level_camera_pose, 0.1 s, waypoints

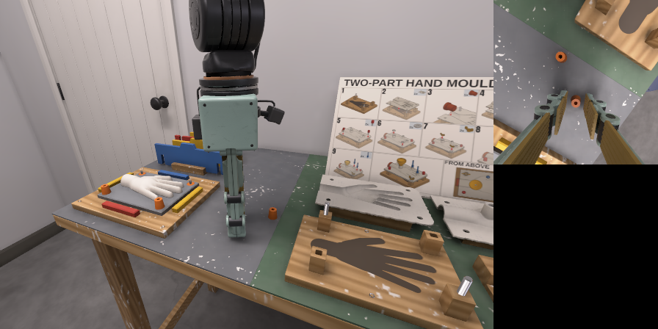R -27 280 366, 0 100 0, 2 0 -100, 34. Camera 308, -1 41 91, 100 2 0
R493570342500600500502500400034

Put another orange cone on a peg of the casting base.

R493570341500600500502500400001
